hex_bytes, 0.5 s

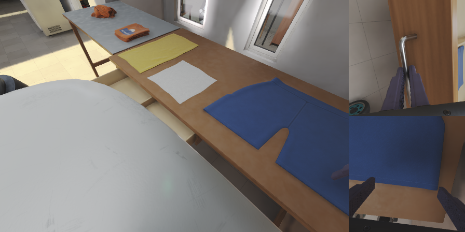R 522 450 83, 0 100 0, 66 0 -75, 128. L -447 646 357, 51 75 42, 55 -67 50, 11. Base. Head 49 52. Camera 685, 0 78 62, 100 0 0

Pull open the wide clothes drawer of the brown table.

80080080080080080000080178679584E8007FDFFF800800800800800
